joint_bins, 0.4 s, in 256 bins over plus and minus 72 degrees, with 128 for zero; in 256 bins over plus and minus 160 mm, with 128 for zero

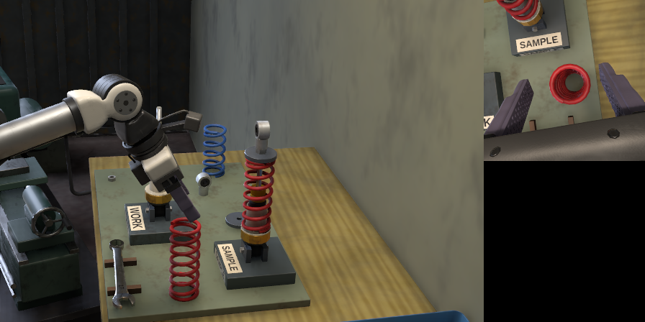R joints 87 91 -76 113 -91 74 15, 728 -210 204, 49 11 -87, 21 -98 0, 73. Torso joints 670. Base. Camera 709 -1298 798, 9 90 -43, 100 -8 5

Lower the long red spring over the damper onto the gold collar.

129 125 124 129 124 126 128 169 128 128 128 128
